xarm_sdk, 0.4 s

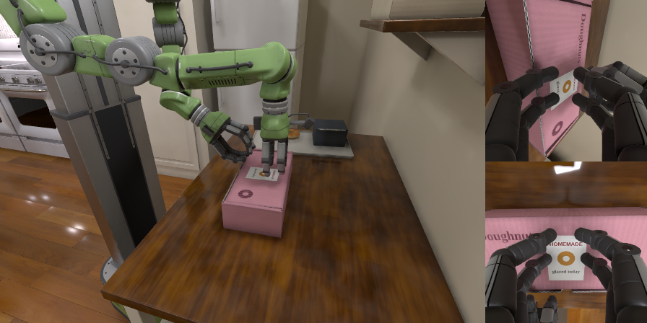R 562 61 109, 5 2 -100, 32 -95 0, 20, tips 19 -18 147, 18 18 146, -18 27 150, -18 -27 150. L 462 74 120, 78 21 -59, 56 19 81, 16, tips 19 16 147, 18 -16 146, -18 -16 146, -18 16 146. Base. Camera 800 -459 444, -48 73 -49, 84 54 -3
right.set_servo_cartesian([561.9, 60.9, 109.0, -179.8, -2.8, 18.5])
right.set_gripper_position(134)
right.move_thumb(18.5, -18.1, 146.5)
right.move_index(18.4, 17.8, 146.5)
right.move_middle(-18.4, 26.5, 149.7)
right.move_ring(-18.4, -27.2, 149.8)
left.set_servo_cartesian([462.1, 73.8, 119.7, 126.3, 1.3, 106.4])
left.set_gripper_position(109)
left.move_thumb(18.5, 15.6, 146.6)
left.move_index(18.4, -16.5, 146.3)
left.move_middle(-18.4, -16.0, 146.4)
left.move_ring(-18.4, 15.9, 146.5)
base.move(0.0, 0.0, 0.0)

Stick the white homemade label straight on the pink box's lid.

right.set_servo_cartesian([540.2, 55.6, 87.4, -179.8, -0.9, 18.0])
right.set_gripper_position(138)
right.move_thumb(18.7, -18.8, 146.5)
right.move_index(18.4, 17.1, 146.4)
right.move_middle(-18.4, 18.5, 146.9)
right.move_ring(-18.4, -19.1, 146.9)
left.set_servo_cartesian([467.4, 187.7, 153.7, 155.1, 2.8, 119.2])
left.move_thumb(18.5, 15.5, 146.6)
left.move_index(18.4, -15.8, 146.5)
left.move_middle(-18.4, -15.3, 145.8)
left.move_ring(-18.4, 16.0, 146.4)
base.move(0.1, -0.1, 0.0)
